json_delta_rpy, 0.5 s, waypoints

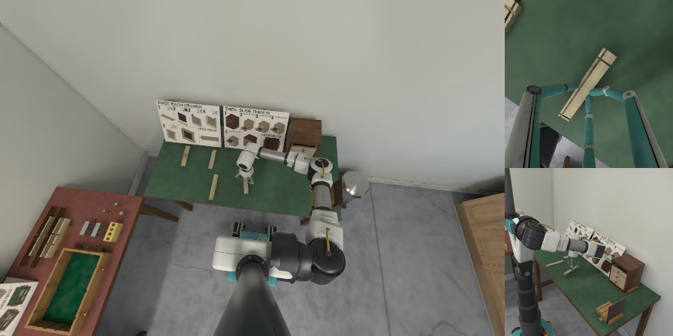R 438 86 44, 1 0 -100, 25 -97 0, 18, tips 0 -29 199, 3 6 197, -9 6 197. Base. Camera 37 4 1179, 39 5 -92, 12 -99 0

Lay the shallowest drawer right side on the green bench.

{"arm": {"position": {"x": 39.7, "y": -125.5, "z": -6.1}, "rotation": {"roll": -0.1, "pitch": 0.4, "yaw": 11.1}, "grip": 0.02, "thumb": {"thumb_x": 0.0, "thumb_y": 26.0, "thumb_z": -7.9}, "index": {"index_x": 0.9, "index_y": -18.2, "index_z": -3.9}, "middle": {"middle_x": -0.6, "middle_y": -13.9, "middle_z": -2.3}}, "base": {"forward": 0.0, "left": -0.1, "turn_left": 0.0}}
